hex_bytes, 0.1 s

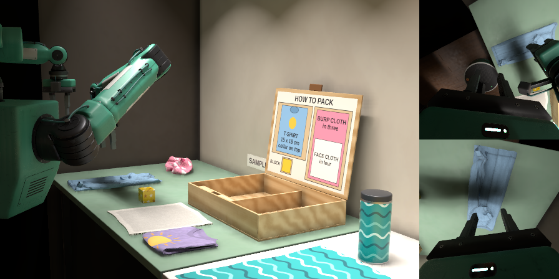R -389 340 2018, 7 100 5, -73 2 68, 54. L -555 208 1979, 0 100 -1, 100 0 -9, 40. Base. Camera 493, 0 15 99, 100 0 0

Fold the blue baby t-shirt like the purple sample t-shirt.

8A482583181F7AF87481D8097B479A7FF7FE83CA29800800800
